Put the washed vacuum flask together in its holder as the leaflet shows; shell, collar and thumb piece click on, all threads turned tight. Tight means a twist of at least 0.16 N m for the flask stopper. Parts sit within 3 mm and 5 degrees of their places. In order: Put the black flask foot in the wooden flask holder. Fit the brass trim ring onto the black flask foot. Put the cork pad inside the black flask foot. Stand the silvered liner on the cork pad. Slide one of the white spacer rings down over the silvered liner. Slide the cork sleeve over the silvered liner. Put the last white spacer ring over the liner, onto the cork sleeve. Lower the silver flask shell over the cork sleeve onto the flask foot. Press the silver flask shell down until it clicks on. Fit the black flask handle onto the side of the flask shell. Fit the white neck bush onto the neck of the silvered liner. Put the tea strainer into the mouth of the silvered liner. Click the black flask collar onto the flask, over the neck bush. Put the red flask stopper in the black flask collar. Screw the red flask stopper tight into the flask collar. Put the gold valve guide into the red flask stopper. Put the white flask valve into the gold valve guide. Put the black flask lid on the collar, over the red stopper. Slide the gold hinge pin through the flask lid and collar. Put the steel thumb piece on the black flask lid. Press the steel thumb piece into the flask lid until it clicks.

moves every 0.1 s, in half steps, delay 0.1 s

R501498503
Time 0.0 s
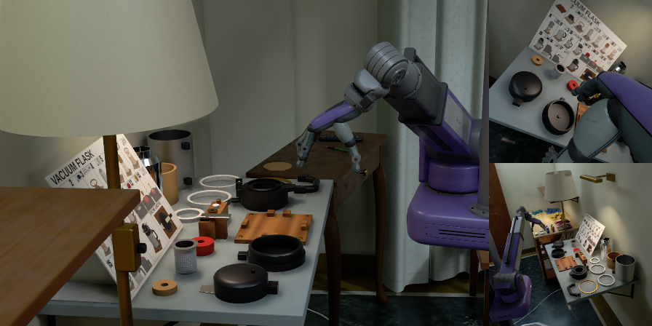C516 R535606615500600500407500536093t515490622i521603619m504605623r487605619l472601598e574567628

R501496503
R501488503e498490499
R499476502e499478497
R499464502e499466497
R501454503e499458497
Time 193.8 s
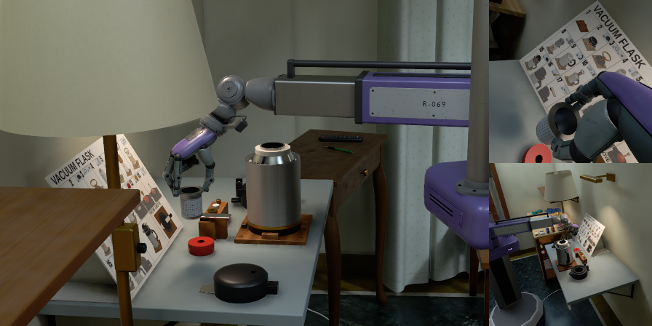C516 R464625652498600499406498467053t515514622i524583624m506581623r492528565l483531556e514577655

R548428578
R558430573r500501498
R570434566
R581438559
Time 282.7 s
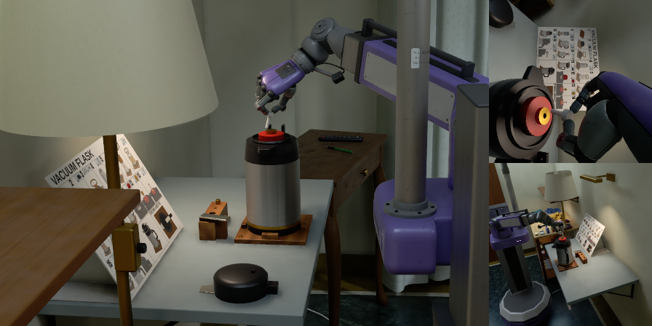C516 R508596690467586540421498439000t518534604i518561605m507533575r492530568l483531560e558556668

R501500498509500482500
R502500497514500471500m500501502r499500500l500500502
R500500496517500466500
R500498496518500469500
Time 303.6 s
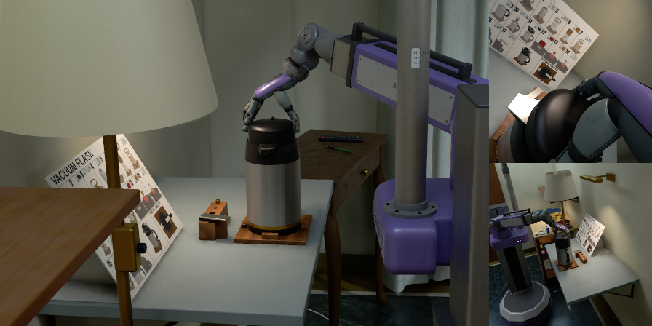C516 R509603687500600499403501524093t515485620i522605618m505605623r488602619l472598600e551558664

hold
R500500500500502500500
R498500499500504500500
R500498500501504503500
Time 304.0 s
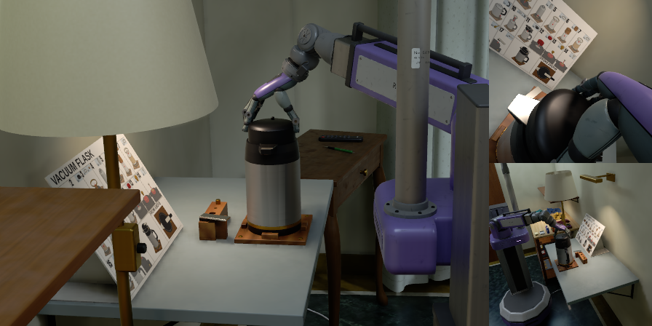C516 R509603686501600499403501526093t514485620i522605618m505605623r488603619l472598600e551558663

R500498500501504503500
hold
Rt495511501
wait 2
Rt498506501i499495502m500496501r501497501
Rt500501500i500501500m500501500r500501500
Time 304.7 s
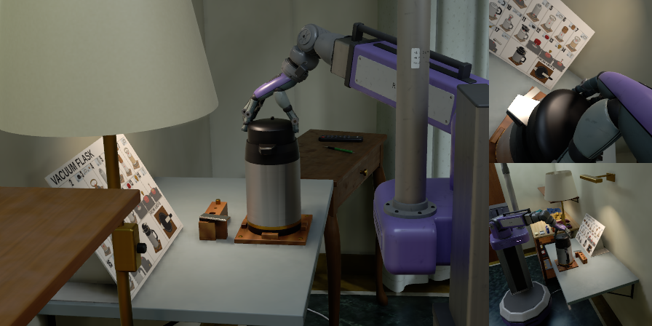C516 R509603687500600499404500528093t513485620i522605618m505606623r489603619l472598600e551558663

Rt500499500
Rt500499499i500500499m500501499l500501499
R503500499i500500499m500501499r500501500
Rt499500499i500501499m500502499l500502499
Rt500496498i500505496m500505497r500505499l500504498
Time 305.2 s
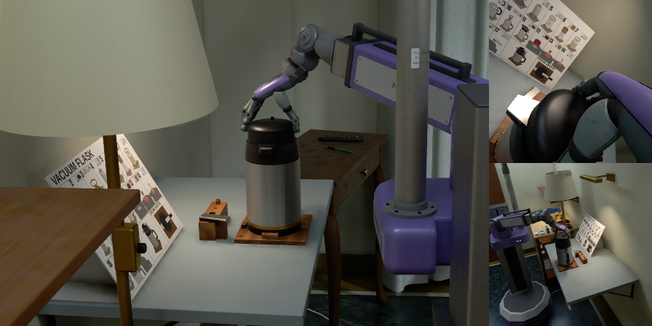C516 R509604687500600499404500528093t514482618i522607618m505607622r488605619l472599600e551558663

Rt504492496i500511492m500510494r500510495l500509494
Rt499493496i499508494m499508494r499512493l501509494
Rt499498498i499504497
Rt499501500l500505496
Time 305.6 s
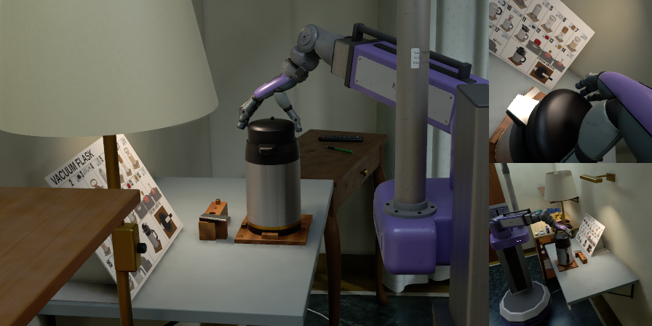C516 R509604687500600499404500528093t513476615i522616611m504617616r488617613l473608594e551558663

Rr500501499l499505496
R501488498
R501468498
R503456499
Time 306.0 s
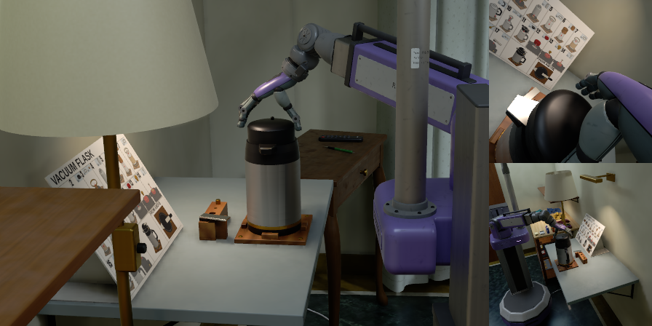C516 R509601687500600499404500528093t515478616i521616611m504617615r488618612l472613590e551556663

R503452499
R503464499
R501480498
hold
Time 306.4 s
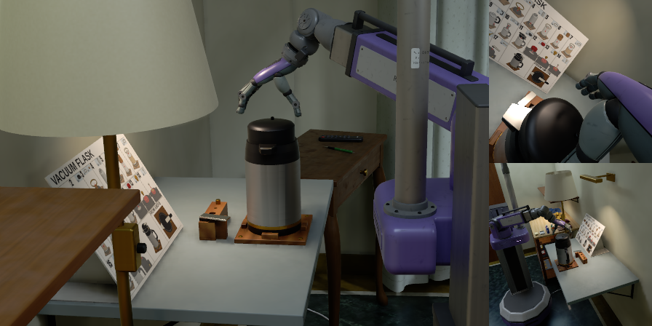C516 R509594687500600499404500528093t515478616i521616611m504617615r488618612l472613590e551550663

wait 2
Ri499499501m500499501
Rt500503502i498496503m499485504r500492503l500498501
Rt501506504i496492505m500454501r499469507l501482511
Rt500510505i495490506m501432484r501430491l503452512
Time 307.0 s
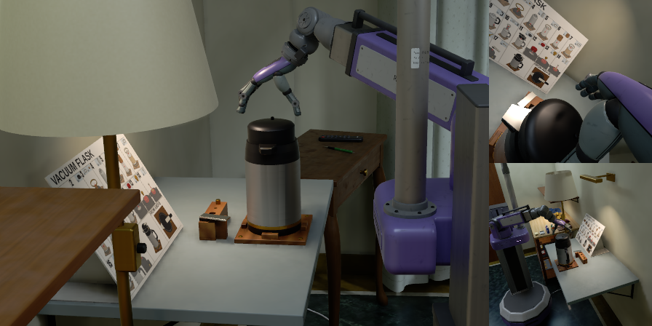C516 R509594687500600499404500528093t515479617i520614613m504609618r488614613l472612591e551550663

Rt499510505i496491505m503437468r503427471l508430492
Rt500507503r505446461l509440474
Rl508465470
Rm500496494l504490485
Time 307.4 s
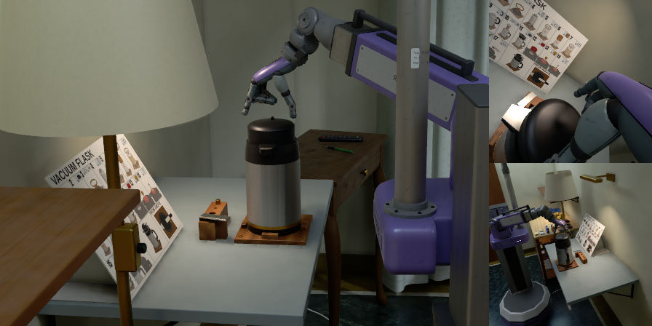C516 R509594687500600499404500528067t515490622i516604618m506539590r491535586l479539584e551550663

Rr500499496l502498496
R499490502502502497500t500503500i500497501r500500498l502498495
R494476506507506493500t500507500i500494502
R479474518513510491500t500510500i500491503
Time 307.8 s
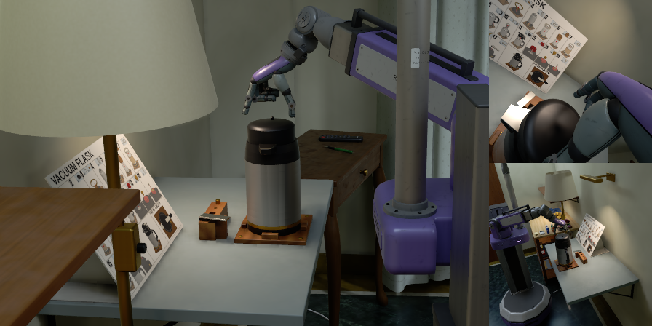C516 R508593687501600500404501529063t515492622i515602619m506537587r492532579l481533573e550550663

R459486535515510491500t500511500i500490503l501500499
R443498549516510489500t500509497i500490498
R435506558515512488500t500511490i500489491
R434510560516512489500t500510487i500489485
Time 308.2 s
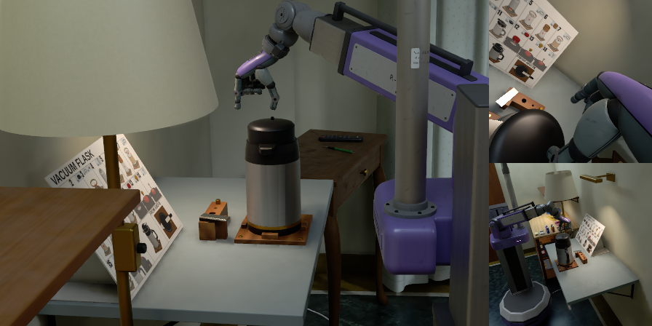C516 R499591695509599510407505536044t515504621i515589621m506537587r492532578l482532571e540546664

R434512560516512489500t500508488i501490486
R438512553517512487500t501508492i502490491
R443514544519514489500t501509494i501490496
R454514535520514487500t501510496i501491499
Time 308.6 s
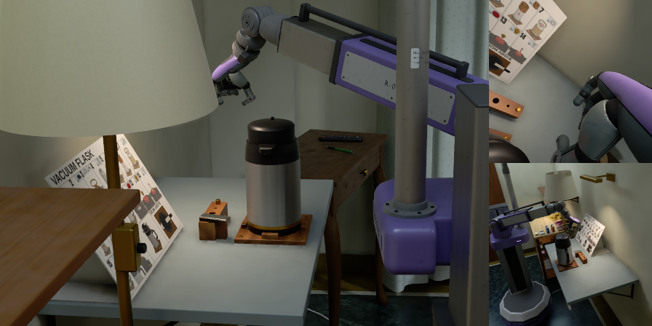C516 R485594708520596520412509546023t516518607i517575605m506537587r492532578l482532571e518548671

R467516522521516485500t501511498i500495500
R476520508522516483500t501504499i501495500
R483524501524516485500t500503500
R489530498524516485500
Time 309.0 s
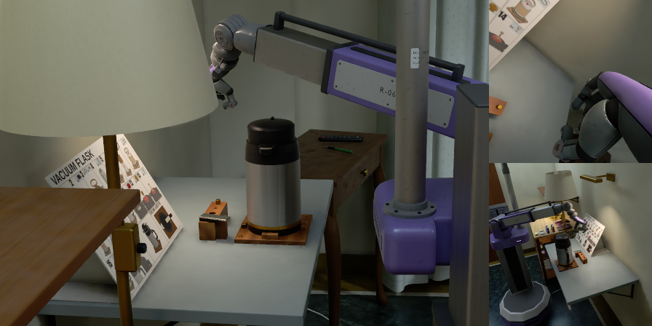C516 R479597712532590529418511556011t517526604i518569605m506536587r492532578l482532571e508551669

R493542496522516483500t500502500
R495556497522516483500t500500499
R497570498522516483500t500501499i500496499m500499499r500499498l501500499
R498580496522516483500i499499500m501500500r500499499l500501500
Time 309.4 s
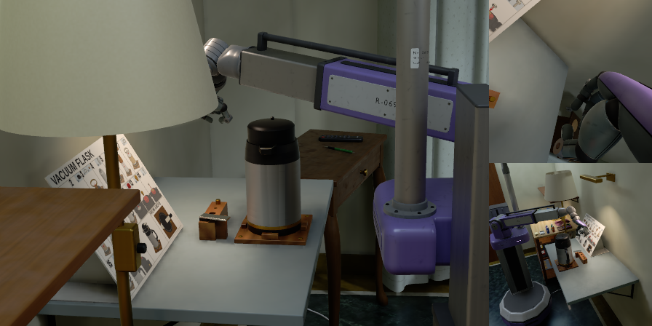C516 R478609712547579539427510568009t517527604i518566605m506536587r492532578l482532571e497566661

R499586497522516483500i500498500
R498590496522516483500t501501500i500501500m500501501l500500501
R499590497522516483500i500501500
R498590499522516483500
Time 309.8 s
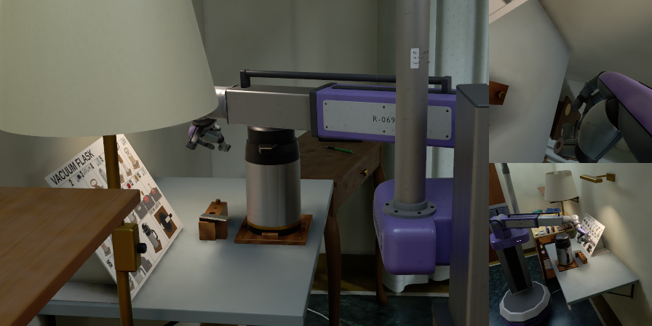C516 R478627712561566544437506577008t518528604i518566605m506537587r492531578l481532571e488587656

R498590499522518483500
R498586499520516484500
R499582497520514484500
R501570498515512488500
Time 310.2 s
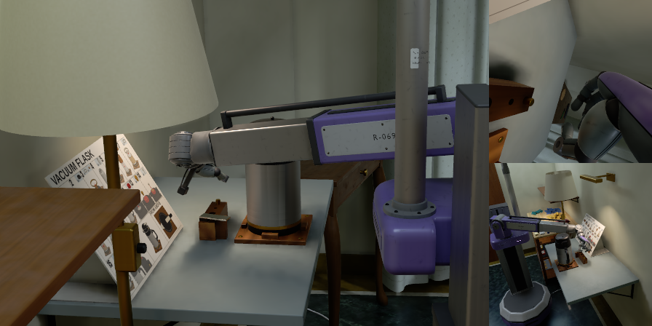C516 R478644712573551545447501585008t518529604i518566605m506537587r492531578l481532571e480609654

R500554500509508494500
R502532501504504498500
hold
hold
